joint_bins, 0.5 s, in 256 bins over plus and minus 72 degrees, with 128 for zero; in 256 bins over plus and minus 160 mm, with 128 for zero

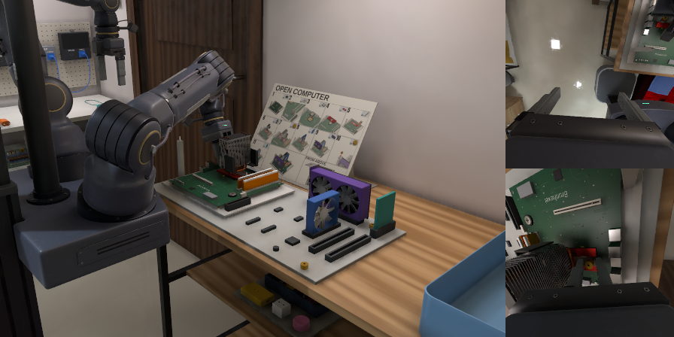R joints -25 87 29 44 -62 91 -118, 532 87 824, -1 -38 -92, 8 92 -38, 23. L joints -4 -8 -15 110 -23 75 -5, 315 348 1073, 0 0 -100, 0 -100 0, 110. Torso joints 511. Base. Camera -345 -1014 1315, 63 70 -34, 74 -67 0

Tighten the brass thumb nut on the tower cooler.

130 128 132 129 124 129 55 53 128 128 128 128 128 128 128 255 128 128 128 128
